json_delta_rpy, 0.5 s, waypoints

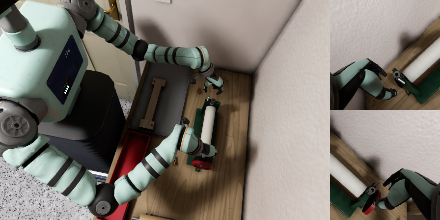R 573 -110 983, 0 7 -100, 100 -4 -1, 25, tips 13 13 105, 13 65 105, 6 37 63. L 580 178 963, -1 -7 -100, -100 4 1, 26, tips 13 -13 105, 13 -65 105, 5 -37 62. Base. Camera 454 -355 1795, -7 44 -90, 98 19 2

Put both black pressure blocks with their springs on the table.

{"right": {"position": {"x": 11.3, "y": -6.7, "z": -37.4}, "rotation": {"roll": 0.2, "pitch": -0.6, "yaw": 0.0}, "grip": 0.32, "thumb": {"thumb_x": -0.3, "thumb_y": -0.7, "thumb_z": 0.2}, "index": {"index_x": 0.0, "index_y": 0.5, "index_z": 0.0}, "middle": {"middle_x": 0.0, "middle_y": 0.1, "middle_z": 0.2}}, "left": {"position": {"x": 14.1, "y": -6.0, "z": -17.1}, "rotation": {"roll": -0.2, "pitch": -0.4, "yaw": 0.0}, "grip": 0.31, "thumb": {"thumb_x": 0.1, "thumb_y": 0.0, "thumb_z": 0.1}, "index": {"index_x": 0.0, "index_y": -0.1, "index_z": 0.0}, "middle": {"middle_x": 0.5, "middle_y": -0.2, "middle_z": -0.3}}, "base": {"forward": 0.1, "left": 0.0, "turn_left": 0.0}}
